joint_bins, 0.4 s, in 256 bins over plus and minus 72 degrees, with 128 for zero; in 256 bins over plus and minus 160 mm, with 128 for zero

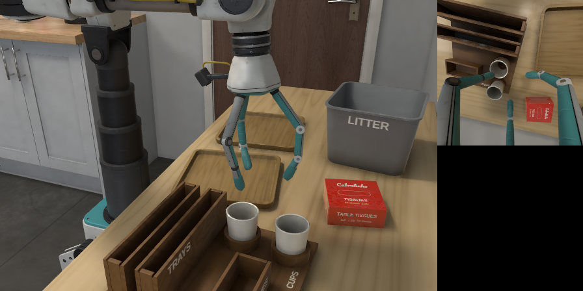R joints 73 61 -72 70 -105 84 119, 608 -476 132, 11 -9 -99, 35 93 -4, 82, tips 0 -48 199, 41 24 199, -41 24 199. Torso joints 406. Base. Camera 778 -1090 497, -33 84 -44, 93 36 -1

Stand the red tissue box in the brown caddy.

129 110 126 111 130 128 72 195 128 111 128 143 137 128 113 137 128 128 128 128 128
